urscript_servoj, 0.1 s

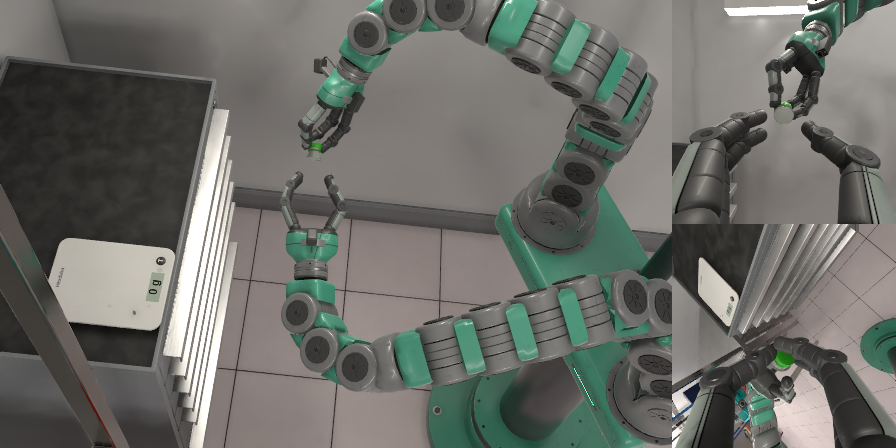R joints 48 0 -15 23 60 27 112, 567 -352 199, 48 20 -86, -83 -23 -51, 6, tips 0 -16 144, 12 -3 142, -12 18 147. L joints -44 19 24 15 75 34 -33, 590 -283 172, -31 -90 30, -95 33 -2, 37, tips 0 28 146, 12 -26 147, -12 -26 147. Camera 913 500 1419, -23 -47 -85, -94 33 7
servoj([0.8435, -0.0013, -0.2650, 0.3982, 1.0484, 0.4639, 1.9488]) # right
rq_move(242) # right
set_thumb([0.000, -0.016, 0.144]) # right
set_index([0.012, -0.003, 0.142]) # right
set_middle([-0.012, 0.018, 0.147]) # right
servoj([-0.7695, 0.3317, 0.4225, 0.2651, 1.3074, 0.5862, -0.5795]) # left
rq_move(180) # left
set_thumb([0.000, 0.028, 0.146]) # left
set_index([0.012, -0.026, 0.147]) # left
set_middle([-0.012, -0.026, 0.147]) # left

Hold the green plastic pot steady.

servoj([0.8417, -0.0011, -0.2652, 0.3976, 1.0478, 0.4658, 1.9497]) # right
rq_move(255) # right
set_thumb([0.000, -0.007, 0.141]) # right
set_middle([-0.012, 0.002, 0.141]) # right
servoj([-0.7700, 0.3316, 0.4226, 0.2653, 1.3071, 0.5853, -0.5808]) # left
rq_move(179) # left
set_index([0.012, -0.027, 0.147]) # left
set_middle([-0.012, -0.027, 0.147]) # left
